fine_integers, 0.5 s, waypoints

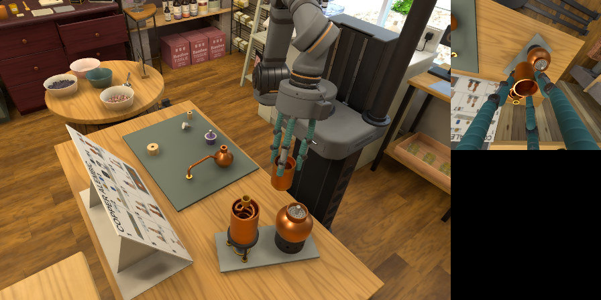R 399 212 1112, 22 14 -96, -86 50 -13, 55. Base. Camera 827 571 1641, -43 -61 -67, -83 56 1
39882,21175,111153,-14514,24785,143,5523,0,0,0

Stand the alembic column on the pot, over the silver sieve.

39132,27631,108043,-16219,23397,399,4592,0,10,1
